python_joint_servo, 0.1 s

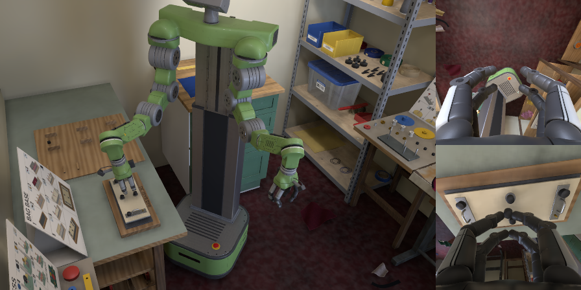R joints -6 3 65 40 126 150 -98, 526 -120 921, -13 11 -99, -71 -70 1, 11, tips 18 -14 146, 18 14 146, -18 7 144, -18 -7 144. L joints 48 -28 80 65 111 159 -150, 326 472 945, 0 0 -100, 85 -52 0, 40, tips 18 28 147, 18 -28 146, -18 -28 146, -18 28 146. Torso joints 727. Base. Camera 1453 651 2031, -74 -31 -60, -41 91 4
right.servo_j([-0.102, 0.044, 1.133, 0.693, 2.201, 2.618, -1.710])
right.gripper.move(0.011)
right.move_thumb(0.018, -0.014, 0.146)
right.move_index(0.018, 0.014, 0.146)
right.move_middle(-0.018, 0.007, 0.144)
right.move_ring(-0.018, -0.007, 0.144)
left.servo_j([0.845, -0.480, 1.395, 1.127, 1.929, 2.776, -2.611])
left.gripper.move(0.040)
left.move_thumb(0.018, 0.028, 0.147)
left.move_index(0.018, -0.028, 0.146)
left.move_middle(-0.018, -0.028, 0.146)
left.move_ring(-0.018, 0.028, 0.146)
torso.move(0.727)
base.move(0.000, 0.000, 0.000)

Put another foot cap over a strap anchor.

right.servo_j([-0.199, 0.169, 1.007, 0.689, 2.255, 2.569, -1.619])
right.gripper.move(0.000)
right.move_thumb(0.018, -0.007, 0.143)
right.move_index(0.018, 0.004, 0.143)
right.move_middle(-0.018, 0.004, 0.142)
right.move_ring(-0.018, -0.004, 0.142)
left.servo_j([0.846, -0.480, 1.395, 1.126, 1.929, 2.776, -2.612])
